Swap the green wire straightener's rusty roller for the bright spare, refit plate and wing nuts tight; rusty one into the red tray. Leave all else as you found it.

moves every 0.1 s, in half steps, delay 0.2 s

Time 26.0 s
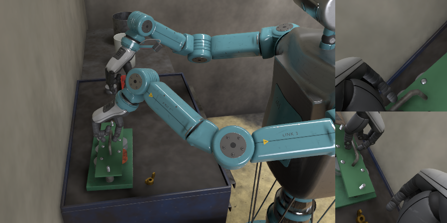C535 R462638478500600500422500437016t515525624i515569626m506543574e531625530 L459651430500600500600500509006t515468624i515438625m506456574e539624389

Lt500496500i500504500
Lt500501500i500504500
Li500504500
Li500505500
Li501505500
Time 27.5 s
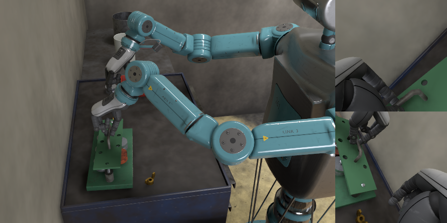C535 R462638479500600500422500438034t515513624i515581626m506543574e531625530 L459645430500600501600500509000t516463624i517448625m506456568e538621389

R502500490500502500500 L507480414m500500497
R502504482500510500500 L509490406
R503510464500516500500 L510496400
R506512442500520500500 L510494390t500488496m500499498e522510421
R508516420500522500500 L511494388e526506424
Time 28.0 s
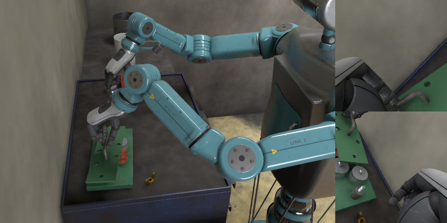C535 R462639476500600500419500441034t515513624i515581626m506543574e531625529 L460639410500600500600500509000t516463624i517448625m506456564e539621377

R509520404500526500500 L510494392e526504434
R511524394500528500500 L509494408e525502446
R512526390500528500500 L507496424e521500457
R512524392500528500500 L508496442e517500469
R509522398500528502500 L506494460e510498480
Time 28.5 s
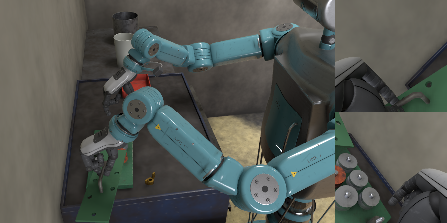C535 R464644453501600500408501460034t515513624i515581626m506543574e529626515 L463639383500600500600500509000t515463624i517448625m506455563e545623359

R508520410500526502500e506482420 L502494478e506498489
R509518424500524500500e505470434 Le503498495
R507512444500522500500e506468448
R504508462500518502500e506474462
R502504480500512502500
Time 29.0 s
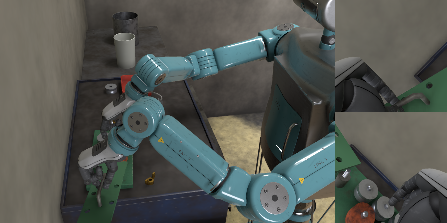C535 R466649429501600500401501483034t515513624i515581626m506543574e530622493 L463640375500600500600500509000t515463624i517448625m506455563e548624353

R502500492498506500500
hold
R500500500500500500500
L502494500
hold
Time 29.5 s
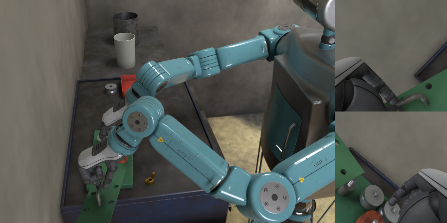C535 R466650425501600500400501491034t515513624i515581626m506543574e531619487 L463640376500600500600500509000t515463624i517448625m506455563e548623353

R502498502
hold
L502494500
hold
hold
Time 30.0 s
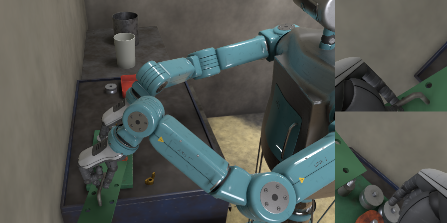C535 R466650425500600500400500491034t515513624i515581626m506543574e531619487 L463639376500600500600500509000t515463624i517448625m506455563e548623353

R502510500
R504520501e500506510
R504530501500500502500e497504514
R502532500e498504512
R502532500e496504507
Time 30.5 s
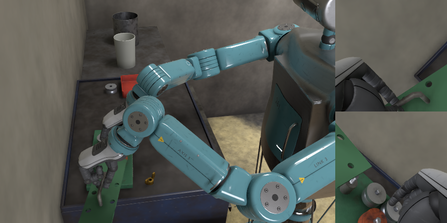C535 R467653425500600500400500491034t515513624i515581626m506543574e531619487 L464639376500600500600500509000t515463624i517448625m506455563e548623353

R500528500e499504506
R500520500e499500504
R502514500t500504500i500497500e499498504
R502508500t500506500i500495500e499496504
R500506500i500495500e498494502
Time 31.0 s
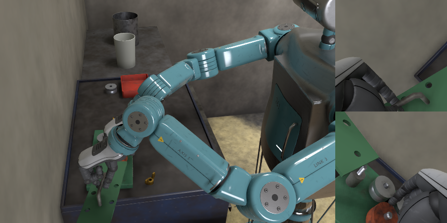C535 R467660425500600500400500491034t515513624i515581626m506543574e530620490 L463639376500600500600500509000t515463624i517448625m506455563e548623353

R498502502t500504500i500500499e498492500
R498500502t499503500i500501500e498490500
R498498500t499503500e498490498
R496500499t500504500i501494500e498490498
Rt501515497i502483497m500500497
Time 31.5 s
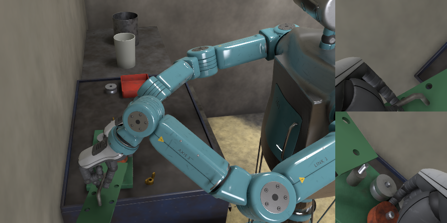C535 R466661425500600500400500491028t515518624i515579625m506543574e530618490 L464639376500600500600500509000t515463624i517448625m506455563e548623353

Rt502526494i503474494
Rt502529492i503475493m500500497
Rt502531491i503473492m500500497
Rm500500497
Rm500500497
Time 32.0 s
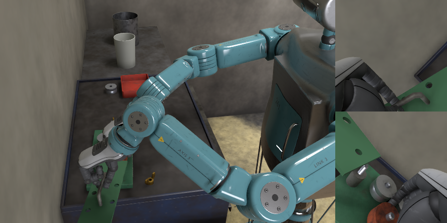C535 R466661425500600500400500491024t515519624i516573625m506543571e530617490 L464639376500600500600500509000t515463624i517448625m506455563e548624353

Rm500500497
R500498502500504500500
R500498502500514500500m500500497e502486490
Li502511496
R500496502500496500500e496478507
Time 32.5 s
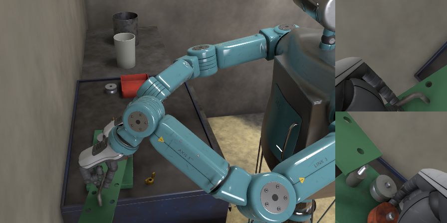C535 R466661425500600500400500493024t515520624i515574625m506544566e530617489 L464639376500600500600500509000t515463624i517448625m506455563e548624353

R500492502500482500500m500501498e494478521
R500490502500476500500t502527493i503476494
R500484502500480500500t503530491i504473492
R500478502t502530491m500501499
R500468500
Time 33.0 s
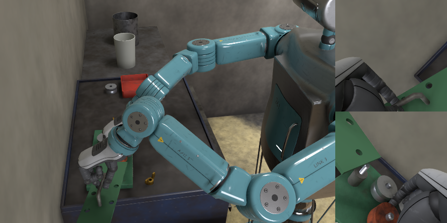C535 R466661425500600500401500485024t516519624i515574625m506544563e529613491 L463639376500600500600500509000t515463624i517448625m506455563e548624353

R500458500
R501442506
R500434518500502502500
R502442541500506502500
R505464566500508500500 Lt502487495
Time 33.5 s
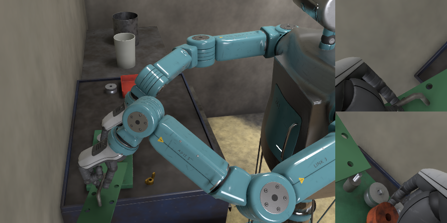C535 R466652426500600500402500483025t516520624i517574625m506545562e528610493 L463639375500600500600500509000t515463624i517448625m506455563e548623353

R504482591500508500500
R503490605500510500500
R504496611500512498500
R506498611500512498500
R506498611500512498500
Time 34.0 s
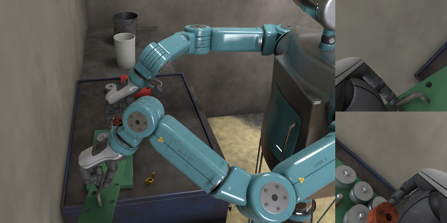C535 R466645447499600500400499491024t515520624i517574625m506545562e526607511 L463639376500600500600500509000t515463624i517448625m506455563e548623353

R504498613500514500500
R504498613500514500500e526500585
R504498613500514498500e530498582
R504496613500516498500e533498576
R506498613502516500500e536502573
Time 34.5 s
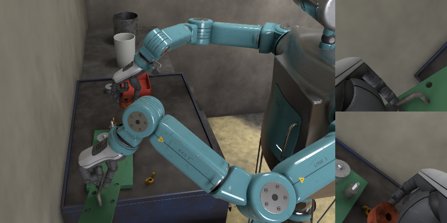C535 R467645476499600499400499503024t515520624i517574625m506545562e531609535 L463639376500600500600500509000t515463624i517448625m506455563e548623353

R504498613502514500500e539500569
R504498613500514500500t504529491i502473492e540500563
R504496613500514500500e541498557
R506496611500514500500e544498554
R505500607500514500500e545498550
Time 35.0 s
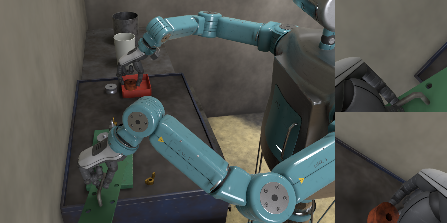C535 R468645506500600500401500516024t516520624i516574625m506545562e541610554 L463639376500600500600500509000t515463624i517448625m506455563e548624353

R504504601500512500500
R503512586502512498500
R503522566500512498500
R503528544500510500500 L502494500
R501526523500508500500
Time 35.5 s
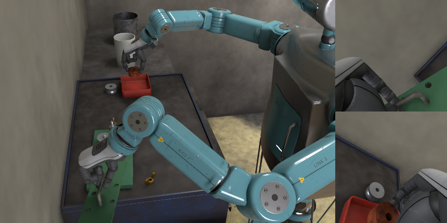C535 R469647531500600500404500527024t517520624i515574625m506545562e552610566 L463639376500600500600500509000t515462624i517448625m506455563e548624353

R502518509502506500500
hold
hold
hold
R500508500t501529492
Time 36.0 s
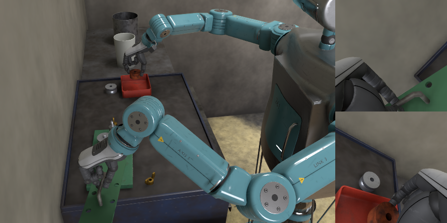C535 R469652536500600500405500532024t517520624i515574625m506545562e554612568 L464639376500600500600500509000t515462624i517448625m506455563e548624353

R500520498
R502534500
R502542500
R502544500
R500536500
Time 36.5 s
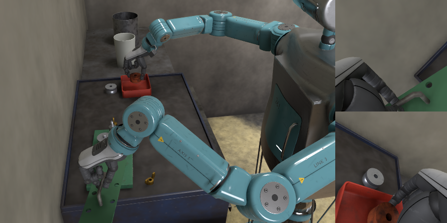C535 R469658536500600500405500532024t516520624i515574625m506545562e554613567 L464639376500600500600500509000t515463624i517448625m506455563e548624353

R500526500
R500522500t501522495i502479495
Rt501508499i501493499
R502504500t500499500i500501500
Rt500499500i500501500
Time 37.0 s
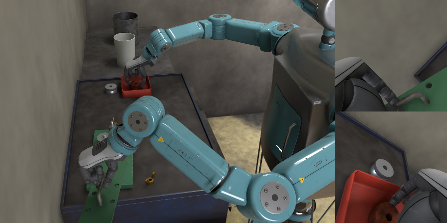C535 R469666536500600500405500532025t515520624i515574625m506545562e554617567 L464639376500600500600500509000t515463624i517448625m506455563e548624353

Rt500499500i500501500
Rt500498500i500502500
Rt500494500i500505500m500499502
R502500500t500491500i500508500m500499505
Rt500494500i500506500m500499506
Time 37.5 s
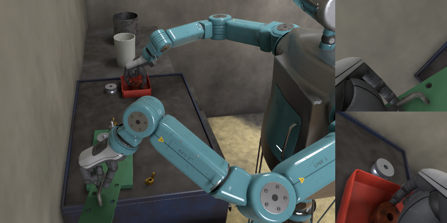C535 R469666536500600501405500532029t516517625i515577625m506545562e554617567 L464639376500600500600500509000t515463624i517448625m506455563e548624353

Rt500498500i500501500m500500506
Ri500499500m500500506
Rt500501500m500500505
hold
hold
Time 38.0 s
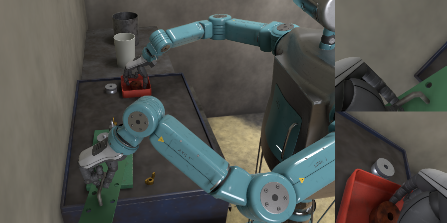C535 R469667535500600501405500532038t515510625i515583625m506544571e554617567 L464639376500600500600500509000t515463624i517448625m506455563e548624353

Rm500500501
hold
R502498500
Lt501488496i502512495
hold
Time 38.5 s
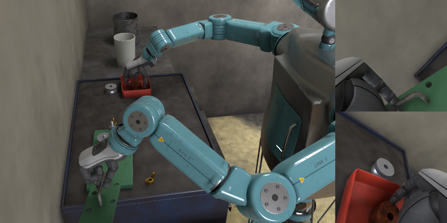C535 R469666535500600501405500532037t515511625i515583625m506544574e554617567 L464639376500600500600500509000t515463624i517448625m506455563e548624353

hold
R502490500t500499500i500501500
R502478500e502486502
R502460502
R498446502500502500500
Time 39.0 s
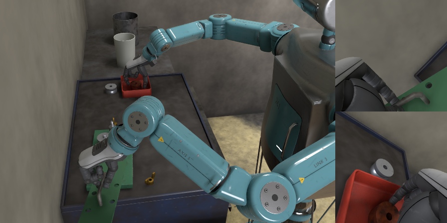C535 R469665535500600500405500533038t515511625i515583625m506544574e554617567 L464639376500600500600500509000t515463624i517448625m506455563e548624353

R484432497498508500500
R465428493500518500500
R439446490500526500500
R419472488500530500500
R415496487500532502500
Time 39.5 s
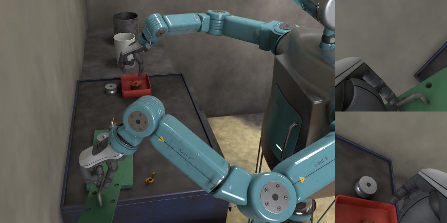C535 R464650535500600500409500541038t515510625i515583625m506544574e550612565 L464639376500600500600500509000t515463624i517448625m506455563e548623353

R425512487500534502500e439490410
R447528491502534502500
R464534495502532502500
R482534498502528502500
R494524501500524502500
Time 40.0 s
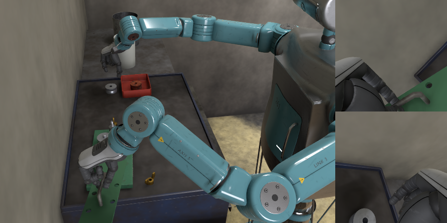C535 R446651532500600499424501565038t515510625i515583625m506544574e534609543 L464639376500600500600500509000t515463624i517448625m506455563e548624353

R500514502500514500500
hold
hold
hold
R500512498
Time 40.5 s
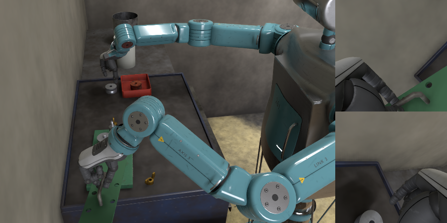C535 R444656532500600499434501575038t515510625i515583625m506544574e531611535 L464639376500600500600500509000t515463624i517448625m506455563e548623353

R499526496
R499538496
R500540500t500502500i500497500
R502534502t500504500i500495500
R502524502t500504500i500495500
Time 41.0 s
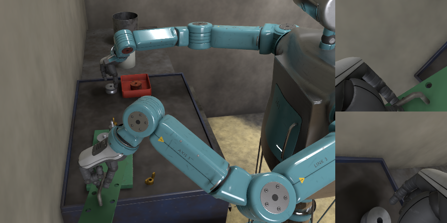C535 R444662531500600499434501575038t515510625i515583625m506544574e531613534 L464639376500600500600500509000t515463624i517448625m506455563e548623353

R500512500t500504500i500495500
Rt500504500i500495500
Ri500495500
Rt500504500i500495500
Rt500504500i500501500
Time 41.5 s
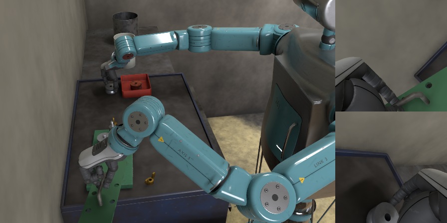C535 R444666531500600499434501575029t515516625i515576625m506544574e531616534 L464639376500600500600500509000t515463624i517448625m506455563e548623353

Rt500501500i500499500
Rt500507499i501491499m500500499
Rt501514497i502483496m500500497
Rt501519496i502479495
Ri502481495m500500497
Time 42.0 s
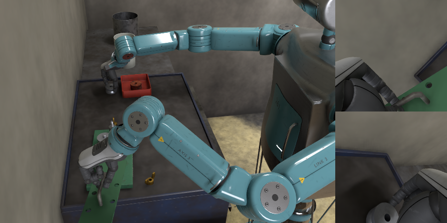C535 R444666531500600499434501575025t515518625i515573625m506544574e531616534 L464639376500600500600500509000t515463624i517448625m506455563e548623353

Rt501521495i502480495m500500497
R502492500m500500497
R502480500t501520496m500500497
R500460498500498502500
R501440494500492502500m500500497
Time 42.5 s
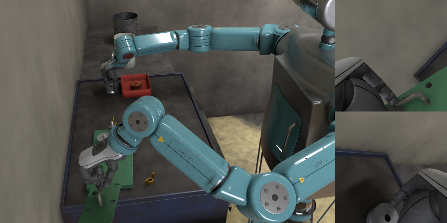C535 R444666531500600499434501575024t515519624i514572625m506544569e531616534 L464639376500600500600500509000t515463624i517448625m506455563e548623353

R506424479500486500500
R511418455500484500500m500500497
R516432430500482500500e495468495
R521460406502480500500e493478486
R523484395500478500500m500501498e492492480
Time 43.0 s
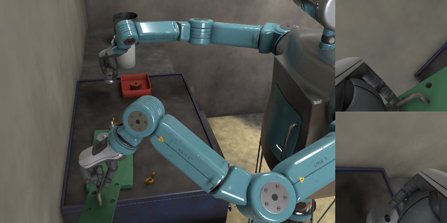C535 R445649525499600499427500568024t515519624i514572625m506544564e532610536 L464639376500600500600500509000t515463624i517448625m506455563e548623353

R525494389500478500500e491500474
R524496391500476498500e490502467
R525498389500474500500e489502463
R524498391500474500500e491502462
R524498391500474500500e491500455
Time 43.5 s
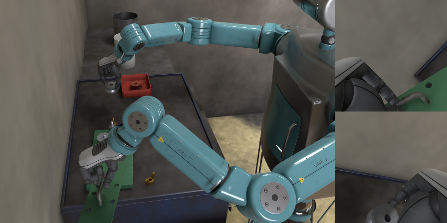C535 R451646497500600500414500552025t515519624i514572625m506545562e530608531 L464639376500600500600500509000t515463624i517448625m506455563e548624353

R524498391500474500500e490498451
R525498389498474500500e492496449
R524498391498474500500
R524496391500474500500
R524498391500474500500
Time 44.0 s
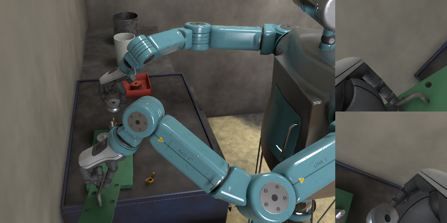C535 R457646468500600500405500530025t515519624i514572625m506545562e527608519 L463640376500600500600500509000t515463624i517448625m506455563e548624353

R524498391500474500500
R523498395500476500500
R522500400500478500500
R519504414498480502500e508488440
R516508430498480502500e507482455
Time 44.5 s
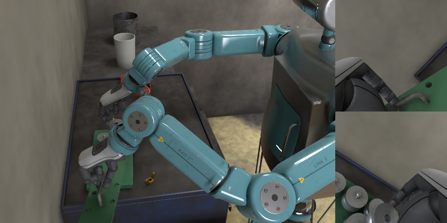C535 R463646439500600501400500508025t515519624i514572625m506545562e527608501 L464639376500600500600500509000t515463624i517448625m506455563e548624353

R512510451500482500500e508490471
R508514471500486500500
R504514489500490500500
hold
hold
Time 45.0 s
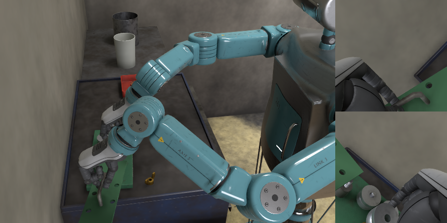C535 R466650425500600500400500493025t515519624i514572625m506545562e529606490 L464640376500600500600500509000t515463624i517448625m506455563e548624353

R500496500t500520495i504480495
hold
hold
R502506500
R500514498
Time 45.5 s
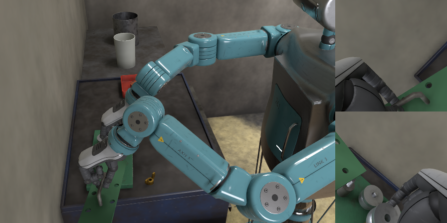C535 R466650425500600500400500491025t514519624i516572625m506545562e529607490 L464639376500600500600500509000t515463624i517448625m506455563e548624353

R500516500
R500516500
R502516500t503520496
R502518500
R502524500
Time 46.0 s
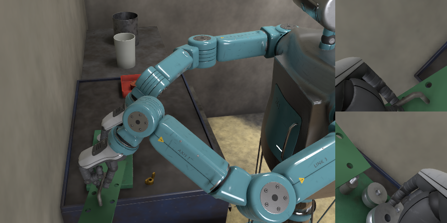C535 R466654425500600500400500491025t513519624i516572625m506545562e529609490 L464639376500600500600500509000t515463624i517448625m506455563e548624353

R500528500
R500524500
R502514500
R502506500
hold
